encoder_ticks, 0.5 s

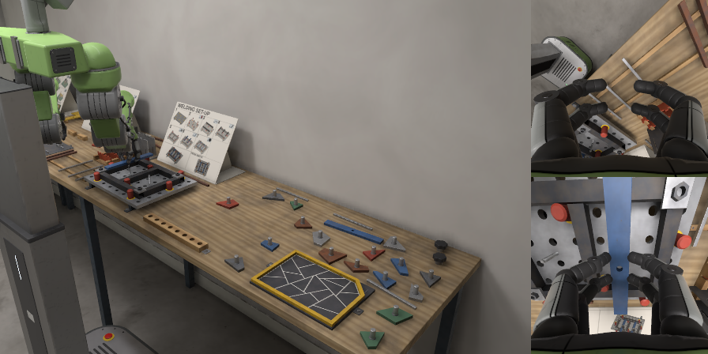R joints -52 40 10 57 128 138 91, 430 243 111, -1 -1 -100, 3 100 -1, 22, tips 19 -19 146, 18 19 146, -18 19 146, -18 -19 146. L joints 61 -20 83 50 62 -150 -134, 277 553 154, 0 0 -100, 70 71 0, 33, tips 18 25 130, 18 -24 131, -18 -24 131, -18 25 130. Torso joints 792. Base. Camera -615 -1418 873, 69 59 -41, 65 -76 0
1462,2503,2158,2702,3501,3616,3083,22,19,-19,146,18,19,146,-18,19,146,-18,-19,146,2744,1819,2997,2622,2758,336,527,33,18,25,130,18,-24,131,-18,-24,131,-18,25,130,792,0,0,2048

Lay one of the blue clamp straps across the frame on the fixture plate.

1456,2536,2119,2677,3552,3546,3138,7,18,1,137,18,-9,133,-18,-10,131,-18,10,132,2745,1819,2998,2622,2759,335,528,33,18,25,130,18,-24,131,-18,-24,131,-18,25,130,792,0,0,2048
